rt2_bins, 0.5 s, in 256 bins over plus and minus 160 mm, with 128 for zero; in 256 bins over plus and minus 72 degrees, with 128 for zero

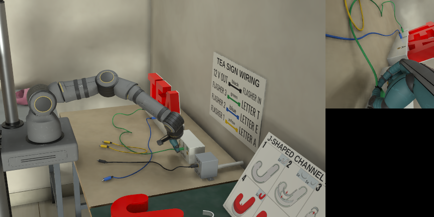R 577 -131 35, 34 -3 -94, 8 100 0, 0, tips 15 29 91, 16 44 91, 5 38 53. Base. Camera -6 -1552 839, 32 87 -37, 94 -33 2

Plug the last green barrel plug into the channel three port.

0 121 129 129 128 129 129 220 127 119 129 125 141 129 128 127 136 128 128 128
